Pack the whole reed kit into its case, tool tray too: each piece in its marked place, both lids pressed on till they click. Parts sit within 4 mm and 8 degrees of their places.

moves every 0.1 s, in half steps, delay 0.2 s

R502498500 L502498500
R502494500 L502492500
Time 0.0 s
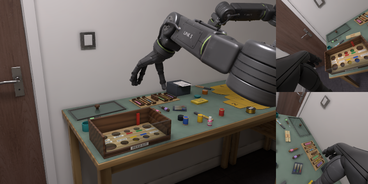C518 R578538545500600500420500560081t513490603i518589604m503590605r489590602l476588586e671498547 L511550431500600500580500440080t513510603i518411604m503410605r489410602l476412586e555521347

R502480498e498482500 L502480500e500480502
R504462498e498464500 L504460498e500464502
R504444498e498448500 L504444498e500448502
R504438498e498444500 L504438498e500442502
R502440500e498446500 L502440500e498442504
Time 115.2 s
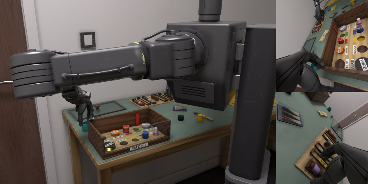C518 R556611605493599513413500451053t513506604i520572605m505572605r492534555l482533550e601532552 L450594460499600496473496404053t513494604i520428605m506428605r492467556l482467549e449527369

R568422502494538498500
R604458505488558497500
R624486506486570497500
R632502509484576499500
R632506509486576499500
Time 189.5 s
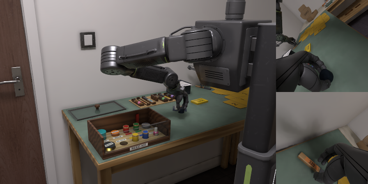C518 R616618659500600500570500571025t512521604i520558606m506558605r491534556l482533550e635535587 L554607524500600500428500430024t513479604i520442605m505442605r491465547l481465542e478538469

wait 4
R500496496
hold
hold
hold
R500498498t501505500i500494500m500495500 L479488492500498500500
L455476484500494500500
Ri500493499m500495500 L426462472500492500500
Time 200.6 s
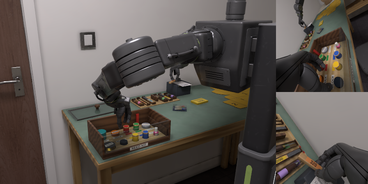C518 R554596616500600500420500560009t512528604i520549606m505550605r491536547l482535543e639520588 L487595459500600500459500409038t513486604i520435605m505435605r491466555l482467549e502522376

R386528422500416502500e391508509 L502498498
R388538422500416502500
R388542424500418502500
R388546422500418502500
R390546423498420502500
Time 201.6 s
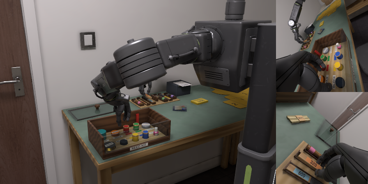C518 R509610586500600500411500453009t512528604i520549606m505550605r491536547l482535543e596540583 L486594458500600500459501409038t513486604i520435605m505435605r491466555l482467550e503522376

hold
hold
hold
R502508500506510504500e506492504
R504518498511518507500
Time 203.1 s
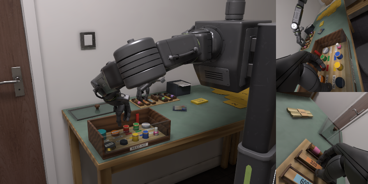C518 R508617585497600505409499458009t512528604i520549606m505550605r491536547l482535543e595542582 L486594458500600501459501409038t513486604i520435605m505435605r491466555l482467550e503522376

Rt503515495i499492497
hold
hold
hold
hold
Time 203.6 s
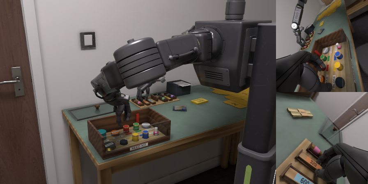C518 R508617585497600505409499458009t513527604i521549606m505550605r491536547l482535543e596542582 L486594458500600501459501409038t513486604i520435605m505435605r491466555l482467550e503522376

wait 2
R504498500500498500500t501508498i499496499m499497499
Rt499500500i500499500m500499500
R502500498t500499500i500501500m500501500
R502500498t500498500i500502500m500502500
Rt501498500i500502500m500502500
Rt500498500i500503500m500503500
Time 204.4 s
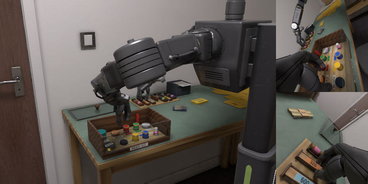C518 R508618585497600505409500458013t512525605i521550606m505551606r491536547l482535543e596542582 L486594458500600501459501409038t513486604i520435605m505435605r491466555l482467550e503522376

R502494500t500496500i500507500m500505500r500500501l500499503
R502488500i499506499r500498505
R504474500r500499504l501499505
R506460502
R519444510498500500500r500500502l500500502
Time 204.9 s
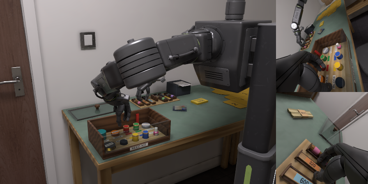C518 R508616585497600505409500458023t512521605i520557605m505557606r491534551l482534546e596541582 L486594458500600501459501409038t513486604i520435605m505435605r491466555l482467550e503522376

R537436519496498500500l500500501e538460521
R562446531494494498500r500500502l500500501
R579464541494490498500
R585480543492490495500r500500502l500500501
R575486540494490498500
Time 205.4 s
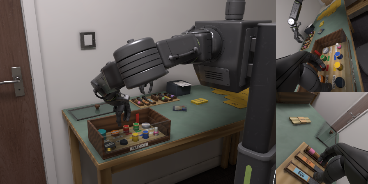C518 R517605589498600503411499455024t512521605i520558605m505557606r491535553l482534549e605535587 L486594458500600501459501409038t513486604i520435605m505435605r491466555l482467550e503522376

R550492524
R525496512r500499501
hold
R502498500500500498500
hold
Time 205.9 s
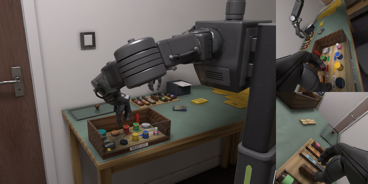C518 R526604595499600500413499451024t512521605i520558605m505557606r491534555l482534549e613535588 L486594459500600501459501409038t513486604i520435605m505435605r491466555l482467550e503522376

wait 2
Ri500501501
Rt500493501i500509502m500505500r500499504l501499501
Rt500482501i499519501m500516501r500501521l502497511
Rt500474500i498527499m499522502r498522542l500507532
Rt500475498i498520498m498524500r497552541l496535540
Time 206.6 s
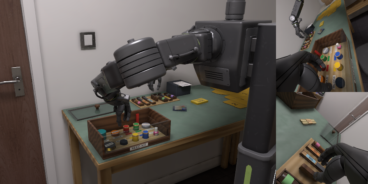C518 R526604595500600500413500451031t512517605i520563607m505560606r492533558l482533550e612535588 L486594459500600501459501409038t513486604i520435605m505435605r491466555l482467550e503522376

Ri499513497m498518498r497550524l493556524
Rr500536505l493547504
Rl498524494
Rr501507499l500508496
Rm500501500
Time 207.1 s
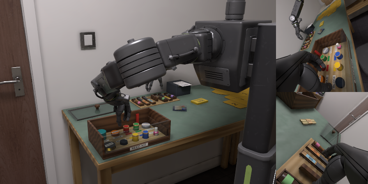C518 R526604595500600500413500451081t512490603i518587605m503589606r489586603l476584588e612535588 L486594459500600501459501409038t513486604i520435605m505435605r491466555l482467550e503522376

hold
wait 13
R504506500t500510502i500495501m500495500r500495500l500496502
R504512500t500515502i500489501m500489500r500489500l500491504
R502518500t500515501i500489500m500488500r500489500l500490505
R502518498t500511500m500488500r500489500l500489503
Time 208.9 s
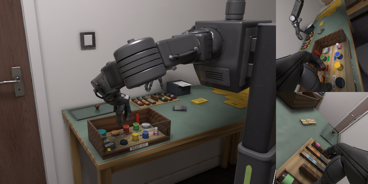C518 R527604595500600500413500452079t512494604i518584606m503587605r490587602l477584588e612535588 L486594459500600501459501409038t513486604i520435605m505435605r491466555l482467550e503522376

R502518498t500509500i500493499m500488500r500489500l500488501
R502518498t500511500i500489500m500488500r500489500l500488500
R502518500t500512500i500488500m500488500r500489500l500490499
R502518498t500510500i500488500m500488500r500488500l500497500e486506499
R502518498t500502500i500498500m500498500r500493500l500499500
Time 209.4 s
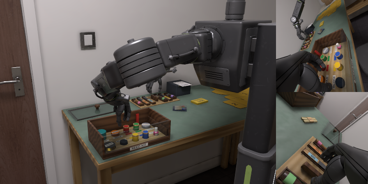C518 R527608595500600500413500452042t512513605i518568605m503567605r490569602l477564592e611538587 L486594459500600501459501409038t513486604i520435605m505435605r491466555l482467550e503522376

R502516500t501507498i500495499m500497499r500494500l500498500
R502518500498500500500t500502500i500496500m500497500
R502518500t500505499i500496500m500497500
R502522498t500499500i500500501
R502526500t500499500i500499500m500499500
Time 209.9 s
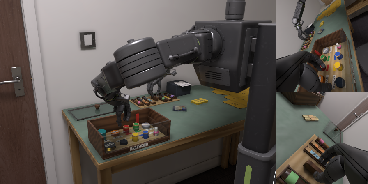C518 R527612595500600500413500451024t513522604i518558605m503559605r490558602l477560592e610539587 L486594459500600501459501409038t513486604i520435605m505435605r491466555l482467550e503522376

R502520498
R502510500i500499500
hold
hold
hold
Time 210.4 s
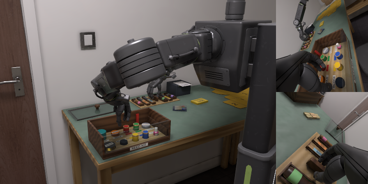C518 R526616595500600499413500451023t513521604i518557606m503557605r490558602l477560592e609542586 L486594459500600501459501409038t513486604i520435605m505435605r491466555l482467550e503522376

R502500498t500504500i500494500m500495500r500494500l500495500 L492490521500494500500
L482484547500488500500
R502502500t500504500i500493500m500495500r500494500l500495500 L467484580500478500500
Rt500504500i500493500m500495500r500494500l500495500 L457492603500470500500
Rt500504500i500496500m500495500r500494500l500495500 L450496616500466500500
Rt500504500i500499499m500494500r500500499l500495500 L450498622500464502500
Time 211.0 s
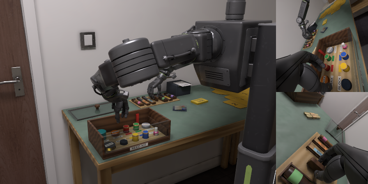C518 R526617595500600499413500451014t513525604i518551606m503552605r490552603l477554592e609542586 L483592467500600500467500406038t513486604i520435605m505435605r491466555l482467550e495523382

Rt500499500m500494500l500495500 L449498624502464502500
Rt500507498i499493498m500498499r500498499l500493500 L449500624502462502500
Rt502519493i499487496m500495497r500498499 L449504624502462502500
R502498498t504530486i499482493m501493495r500497499 L449510624502462502500e444508614
R502490498t504532484i499483492m501492495r501497499l501498499 L449514624502464502500e452508618
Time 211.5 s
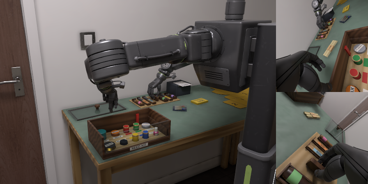C518 R526617595500600499413500451009t513527605i518548605m503548606r489549602l476546592e609542586 L471592493501600500493500400038t513486604i520435605m505435605r491466555l482467550e479525403

R502480498t504532484i500482492l502497499 L450516622502464502500e459506625
R502464500i503481492l501498499 L448518620500464502500e469514626
R502448500t502529485i502479491 L448518620500464502500e479520625
R502418498m500492496r500498499 L448518620502464502500e489524628
R502398498 L450518620502464502500e499524630
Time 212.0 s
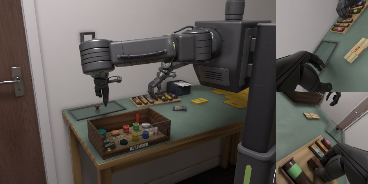C518 R526613595500600499413500451006t514530604i516548606m504547605r490546601l477543591e610539587 L460596519501600499519499402038t513486604i520435605m505435605r491466555l482467550e471528428

R502402498 L450518620502462502500e509524635
R502426498 L450518618502464502500e518526638
R502456498 L453518608500466502500e527526635
Rt500528486i500478490 L460516593500472504500
L475508560500480504500
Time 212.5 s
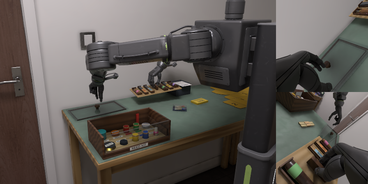C518 R527596595500600500413500451006t515530604i516548606m504547605r490546601l477542591e614530589 L449600545501600500543499410038t513486604i520435605m505435605r491466555l482467550e473532456

L488502529
L496498506502496502500
hold
hold
hold
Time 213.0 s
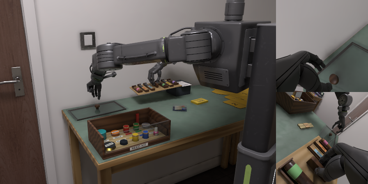C518 R526595595500600499413499451006t514529604i517548606m504547605r490546601l477543591e614530589 L445602555500600500553499415038t513486604i520435605m505435605r491466555l482467550e476534466

R502498498
Rt499528486m500493497 L502502498
L502518500
L502538502
L500548502
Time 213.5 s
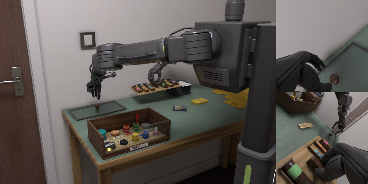C518 R527595595500600499413499451006t514529604i517548606m503547605r490547601l477543591e614530589 L445602555500600500553500415038t513486604i520435605m505435605r491466555l482467550e476535466

L502550500
L502542498
L504536496
Rt498528486i499478489l501500500 L502522496
hold
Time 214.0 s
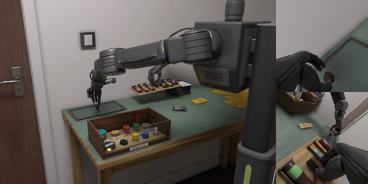C518 R527595595500600499413500451006t514529604i517548606m503548605r490547601l477543591e614530589 L445612556500600500553500415038t513486604i520435605m505435605r491466555l482467550e479541469

hold
hold
hold
hold
hold
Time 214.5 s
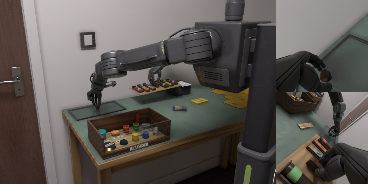C518 R527595595500600499413499451006t513529604i518547606m503547605r490547601l477544591e614530589 L444614556500600500553500415038t513486604i520435605m505435605r491466555l482467550e479542469

L504498496
hold
hold
L502496496
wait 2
L502500496t500497500i500503500m500503500
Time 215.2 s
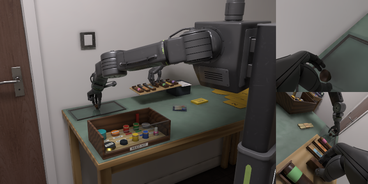C518 R527595595500600499413499451006t513529604i518547606m503547605r490547601l477544591e614530589 L445614556500600500553500415038t513486604i520435605m505435605r491466555l482467550e479542469

Lt500492500i500509500m500508500
Lt500488500i500512500m500512500
Rm501494498 Lt500489500i500513500m500512500
Lt500495500i500502499m500501499
Lt501489497i499505498m500504497r500500499
Lt502476491i498510496m500509495r500500498l501500498
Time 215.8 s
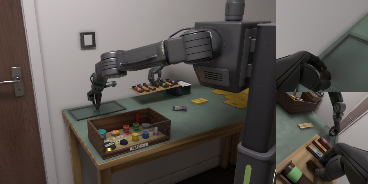C518 R527595595500600499413499451006t513529604i518547606m504548605r490547601l477544591e614530589 L445614556500600500553500415022t513479605i521445606m505444606r491466555l482467550e479542469

Lt503469486i497516494m499515493
Lt503471487r500500498
L502496498t503470487i497518494m499517493r500500498l501500498
L502488498t503474489i498517494m500515494r500500498
L502478496t502479492i498513496m501512496r500500498l500500498
L501464492r500500498l500500498
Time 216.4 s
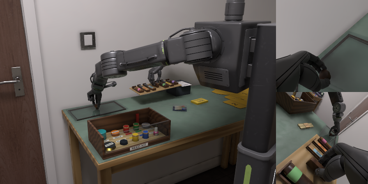C518 R527595595500600499413499451006t513529604i518547606m504548606r490547601l477544591e614530589 L445615556500600500553500415019t513476604i520445605m504444605r491466552l483467547e479542469

L500452482500498500500r500500498e486468481
L494444449500496500500t502476491i498513496m500513495r500500498l500499498
R501494494 L487442413500494500500t503473489i497515495m500514494r500499498
R496480482 L482446384500492500500t503470487i497516494m500516493r500499498
R487464461502502500500 L479450372500492500500t503469486i497517494l500499499
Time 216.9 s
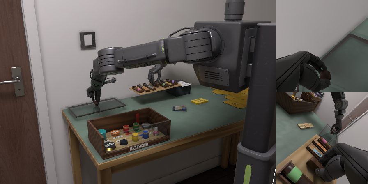C518 R527595595500600499413499451006t513529604i518547606m504548606r490547601l477544591e614530589 L444607551500600500554500416020t513477604i521445605m505444605r492466549l482466544e474535461

R472464429502504500500t498528487r500496498e484472501 L477454368500492500500r500499499
R458474398500508500500e470468497 L479456368500492500500
R450486377500508500500e452468496 L479456368500492498500
R447492367500508500500e439468489 L479456370500492498500e507470388
R449494367500508500500 L477458368498492498500
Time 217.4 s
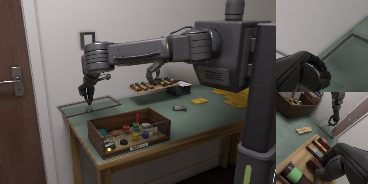C518 R521590583500600500411500454006t512528604i518546606m504547606r490547601l477544591e611524589 L439597525499600500559501419020t512477604i521446605m506444605r492464548l482465543e470528434

R449492367500510500500t500530486 L477454370498492500500t506469486r500499499
R449494367500510500500e408462470 L479458368498492500500
R449492367500510500500e407460464 L479464368500492500500
R449492367500508502500e401470456 L479476366500490500500
R449492367498508502500e406484452 L477484366500490500500
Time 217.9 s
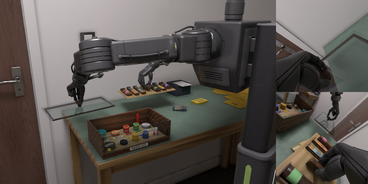C518 R509589555501600501408501460006t512528604i518546606m504547606r490547601l477544591e594516584 L434589498500600500564500423020t512477604i521445605m506444605r492464547l482465543e476524409

R451494367498510502500e406498446 L477494366500490500500
R451494371498510500500e409504440 L479496368500492498500
R456496382500510500500 L482498378498492500500
R460498398 L485500396498494500500
R478500432500504502500 L492498433
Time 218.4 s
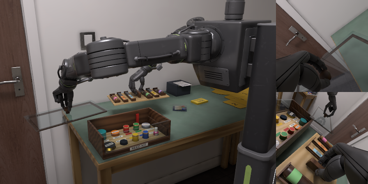C518 R497589527501600500406501466006t512528604i518546606m504547606r490547601l477544591e574514573 L428587469500600501569501427020t512477604i521445605m506444605r492464547l482465543e487523391

R491498467 L497498468
R501498492
hold
Lt506469486m498517492
hold
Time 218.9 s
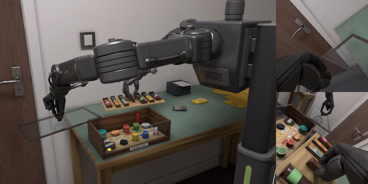C518 R493589516500600500405501468006t512528604i518546606m504547606r490547601l477544591e569516568 L426587458500600500570500429020t512477604i521445605m506444605r492464547l482465543e490523387

hold
Rt501530486m499495498r501497499l500498499
Lt503469486m500515494
hold
Rm500496498
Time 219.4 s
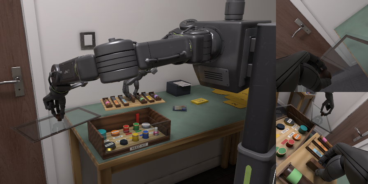C518 R493589516500600500405500468006t512528604i518546606m503547605r490547601l477543591e569516568 L426587458500600500570500429019t516477604i521445605m504445605r492464547l482465543e490523387

hold
L504496500t501469486
hold
hold
B498501505
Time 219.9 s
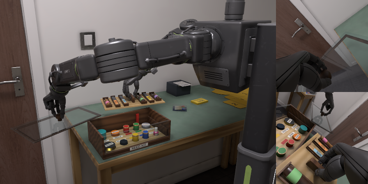C518 R493589516500600500405500468006t512528604i518546606m503547605r490547601l477543591e569516568 L426587458500600500570500429019t515477604i521445605m504445605r492464547l482465543e490523387

B492503518
B483506536
Lt501469487 B475508552
B471510561
B471510561
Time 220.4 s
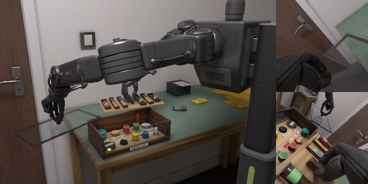C518 R491589506500600500408500462006t512528604i518546606m503547605r490547601l477543591e562516560 L428587443500600499575499434019t515477604i521445605m504445606r492464547l482465543e500523372

L504494504 B475509553
B482506538
B492503519
hold
hold
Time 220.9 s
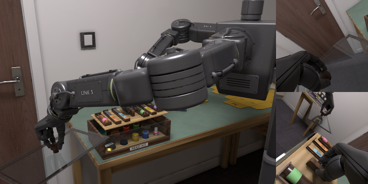C518 R492589472500600501416500445006t512528604i518546606m503547605r490547601l477543591e552516543 L442587399500600500586500449019t513477604i521446605m504445606r492464547l482465543e521523347

hold
hold
hold
hold
Rm501497499
